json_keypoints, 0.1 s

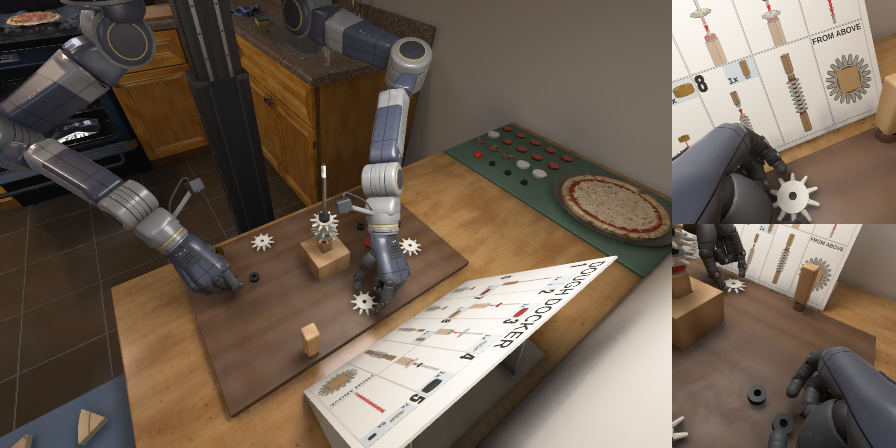R 459 -200 37, -5 40 -91, 99 13 0, 20, tips 17 22 106, 17 71 108, 6 44 74, -10 40 66, -22 39 60. L 654 7 41, -1 -41 -91, -100 3 0, 31, tips 15 -15 124, 15 -78 125, 6 -44 74, -10 -40 66, -21 -39 60. Base. Camera 878 -225 584, -57 39 -72, 55 84 2
{"right": {"points": [465.0, -248.6, 146.3, 438.8, -202.9, 36.6, 478.6, -197.7, 36.6], "thumb": [17.1, 22.3, 106.1], "index": [16.8, 71.2, 107.5], "middle": [6.3, 43.6, 74.2], "ring": [-9.9, 40.3, 66.0], "little": [-21.6, 39.1, 59.7]}, "left": {"points": [654.9, 55.9, 150.4, 628.5, 7.3, 41.0, 679.1, 6.0, 41.1], "thumb": [15.1, -15.1, 124.4], "index": [14.9, -78.0, 125.1], "middle": [6.3, -43.6, 73.9], "ring": [-9.8, -40.0, 66.3], "little": [-21.1, -38.8, 59.7]}, "base": [0.0, 0.0, 0.000]}

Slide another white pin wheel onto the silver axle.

{"right": {"points": [465.1, -248.7, 146.2, 438.9, -203.1, 36.6, 478.6, -197.9, 36.6], "thumb": [16.2, 21.6, 106.1], "index": [16.7, 70.6, 107.7], "middle": [6.5, 44.2, 74.0], "ring": [-10.0, 40.7, 65.2], "little": [-21.4, 39.3, 59.1]}, "left": {"points": [654.6, 54.6, 142.5, 628.0, 6.0, 33.0, 678.8, 4.7, 33.0], "thumb": [15.2, -14.9, 124.2], "index": [15.0, -78.1, 125.0], "middle": [6.3, -43.5, 73.8], "ring": [-9.8, -40.0, 66.4], "little": [-20.8, -38.8, 59.5]}}
